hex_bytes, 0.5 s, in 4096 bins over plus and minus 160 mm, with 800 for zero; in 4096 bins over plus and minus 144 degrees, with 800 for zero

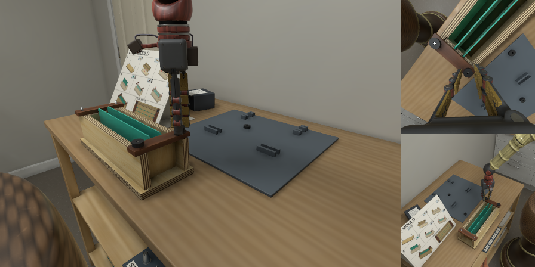R -52 186 491, 0 100 0, 1 0 100, 34. Base. Camera 325, -1 40 92, 100 1 0

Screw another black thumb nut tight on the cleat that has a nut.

8088037F77FF80146FBDE800800800
